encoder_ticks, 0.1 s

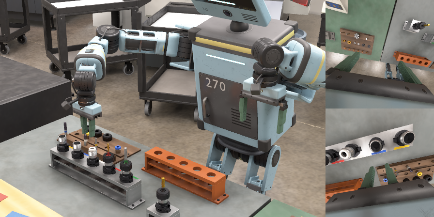R joints 113 50 -113 88 98 -76 36, 507 -339 165, -1 0 -100, 0 -100 0, 30. L joints 130 55 -96 89 -73 108 -144, 457 357 402, -1 -1 -100, 0 -100 1, 110. Torso joints 504. Base. Camera 1644 998 1021, -70 -59 -40, -65 76 0
3330,2617,758,3054,3166,1178,2456,30,3526,2671,952,3064,1221,3272,415,110,504,0,0,2048

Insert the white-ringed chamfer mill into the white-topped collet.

3333,2707,751,3112,3140,1176,2430,30,3526,2671,952,3064,1221,3272,415,110,504,0,0,2048
